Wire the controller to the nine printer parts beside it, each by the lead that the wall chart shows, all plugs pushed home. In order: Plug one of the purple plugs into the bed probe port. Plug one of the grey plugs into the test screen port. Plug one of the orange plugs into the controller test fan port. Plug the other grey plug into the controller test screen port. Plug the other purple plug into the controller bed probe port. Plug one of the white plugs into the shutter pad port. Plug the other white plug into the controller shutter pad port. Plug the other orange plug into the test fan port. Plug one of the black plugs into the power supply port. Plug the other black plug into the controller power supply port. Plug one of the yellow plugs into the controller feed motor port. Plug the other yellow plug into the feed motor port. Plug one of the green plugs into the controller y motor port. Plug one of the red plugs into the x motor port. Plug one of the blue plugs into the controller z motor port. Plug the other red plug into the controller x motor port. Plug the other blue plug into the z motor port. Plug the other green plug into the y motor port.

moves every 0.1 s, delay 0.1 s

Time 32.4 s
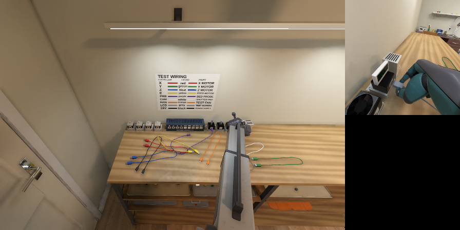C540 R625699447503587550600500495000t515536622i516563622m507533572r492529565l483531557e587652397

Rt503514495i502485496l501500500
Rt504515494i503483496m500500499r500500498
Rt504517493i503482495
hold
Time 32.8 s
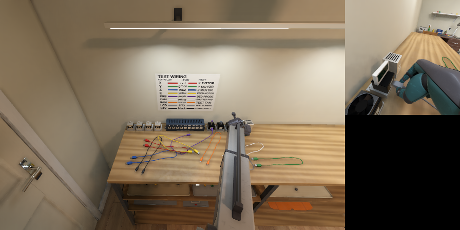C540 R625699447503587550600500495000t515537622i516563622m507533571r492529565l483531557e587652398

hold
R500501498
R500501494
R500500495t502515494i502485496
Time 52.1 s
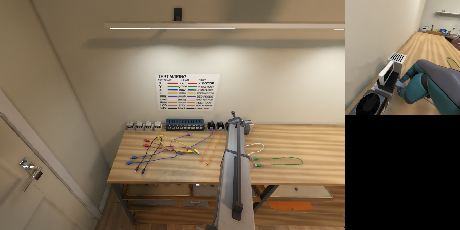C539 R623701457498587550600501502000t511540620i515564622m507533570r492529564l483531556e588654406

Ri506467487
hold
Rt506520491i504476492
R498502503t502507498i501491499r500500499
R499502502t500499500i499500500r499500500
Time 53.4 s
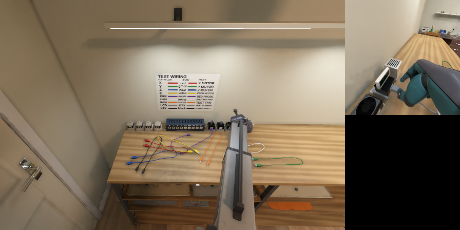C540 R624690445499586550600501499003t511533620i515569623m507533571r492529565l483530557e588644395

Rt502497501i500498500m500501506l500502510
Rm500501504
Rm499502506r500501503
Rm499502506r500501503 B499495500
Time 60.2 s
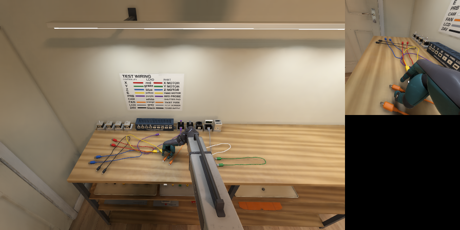C539 R489706398474586457414500552011t515526622i515568623m506536586r491531578l481532570e530657385

R499508499t500504500i500499500
Rt500504500
hold
Rt499504500
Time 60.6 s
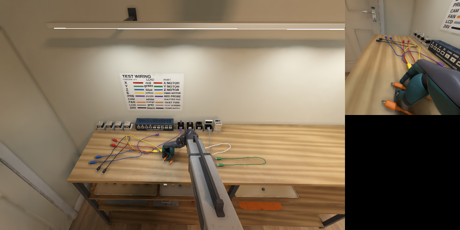C539 R489709398474586457414500552003t516532622i515564622m506536586r491531578l481532570e529660385

R499502501t499504500i500499500
Rt499504500
Rt499504500
R500501500t499504500i501497500
R500500500i501495499
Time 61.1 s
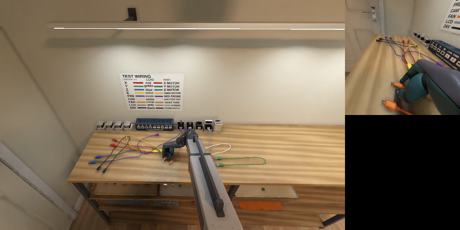C539 R489709398474586457414500552000t517535622i516563622m506536586r491531578l481532570e529660385

R499499501
R499497501t499505498
R500493501t501512495i501491498m500499497r500499496l501500498
R501489500m500498496l502499496
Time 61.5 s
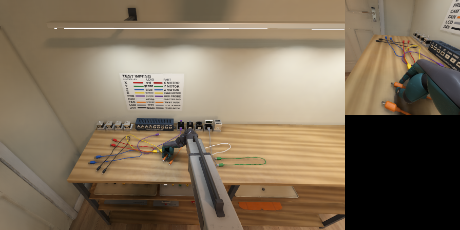C539 R489708398474586457414500552000t516538622i516562622m506536586r491531577l482532570e529658384

R501486500t501507497i501492498m500498496r500499496
R500484501m500498496r500499496l502500496
R500484501m500498496r500499496l502500496
R500487501m501499496r500499496l501499496
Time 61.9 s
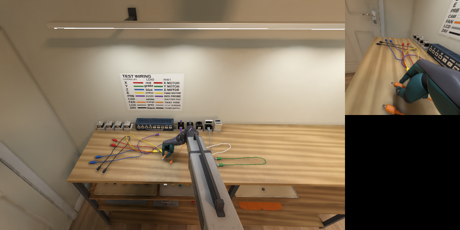C539 R489702398474587457415500552000t516537622i516561622m506534581r492530573l483531565e529654384

R500491500m501499496r500499496l501499496
R500496500m500499496r500499496l500500497
Rm500499496r500499496
Rm500499496r500500496l500501498
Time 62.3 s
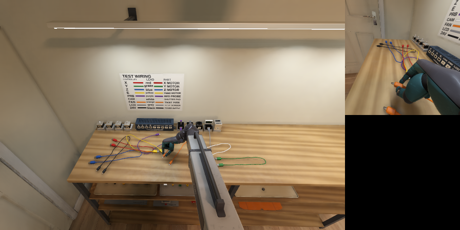C539 R489699397474586457414500552000t516537622i516561622m507532575r492528568l483531559e529651384

R500500501
R500500502500502500500m500500497r500500497
R501499509500513500500
R502499515500524500500
R502499518500530500500t502509497r500501497
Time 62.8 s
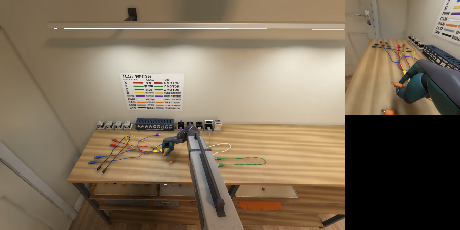C539 R489699401467586462425500566000t516537622i516561622m507532572r492529566l483531558e530650380

R502499518500531500500t502510496i501490498m500500499l501500500
R501499518500531500500t502512495i502488497
R501500518500532500500t502513495i502486497m500500498l501500500
R501500519501533500500t502515494i503484495
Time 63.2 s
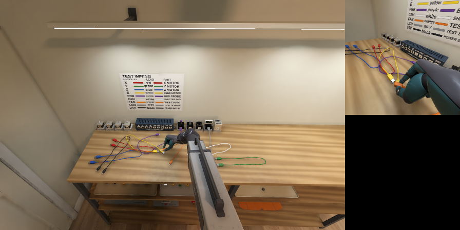C539 R489698408455586477457501590000t517538621i516561622m507532571r492529565l483531557e529650374

R501499519501533500500t502516493i503483495
R500499519500533500500
R499499519500533499500
R499499519501533499500
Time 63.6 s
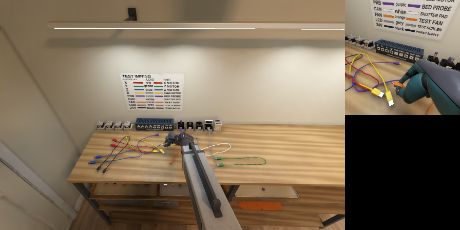C539 R489698417450586500504502600000t517538621i517561622m507532570r492529565l483531557e522649366

R498498519501533500500
R498498519501533500500
R498498520501533499500
R498499520500533499500
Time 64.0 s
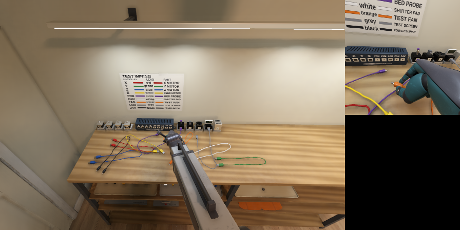C539 R488698426456586524550501587000t517538621i517561622m507532570r492529565l483531557e509649365

R498499520500533499500
R498498521501533499500
R498498521501532499500
R498499520500532499500
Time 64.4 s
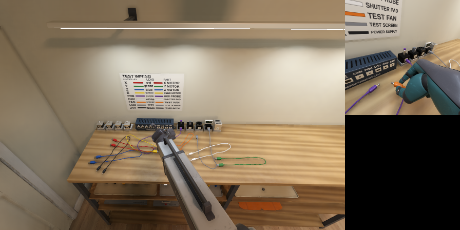C539 R488697434472587542584501555000t517538621i517561622m507532570r492529565l483531557e492649373

R498500520500531500500
R498501520500528500500
R498504519500523499500
R499508517500516499500
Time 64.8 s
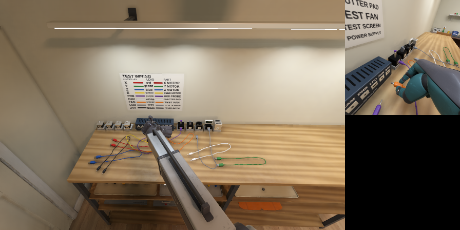C539 R487697443492586550599501515000t517538621i517561622m507532570r492529565l483531557e477650387

R500511516500509500500t501513495i501485496
R501510513t501508498i500491498r500500498
R501509510t501506498i500493498
R501506506i500494499m500500501
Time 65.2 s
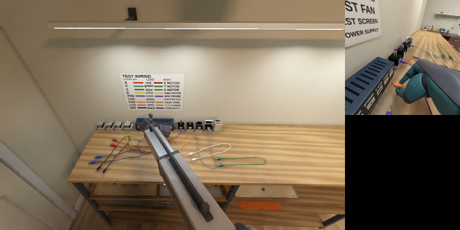C539 R487701449498586550600500503000t517537622i516560622m507532570r492529564l483531557e472653398

R501502504t501508497r499500499
Ri501495499
hold
hold
